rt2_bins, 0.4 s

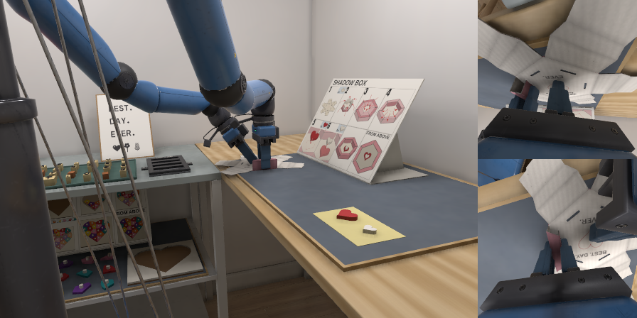R 600 -129 26, 0 0 -100, 75 66 0, 18. L 639 -67 28, 21 -54 -82, 93 36 1, 0. Base. Camera -394 -589 307, 85 47 -23, 48 -88 -4

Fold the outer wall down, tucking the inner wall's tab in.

0 128 119 131 129 130 149 214 123 121 138 128 128 128 255 128 128 128
